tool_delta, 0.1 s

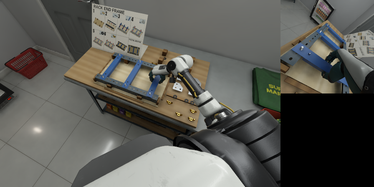R 98 634 496, -4 100 6, -92 -6 39, 30, tips 15 23 124, 23 68 125, 6 68 125, -10 43 56, -22 42 51. Base. Head -26 57. Camera 709, 0 84 54, 100 0 0

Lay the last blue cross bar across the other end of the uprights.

R500500502500500500499t500498500i500501500m500501500r500499500l500500500 B500500500
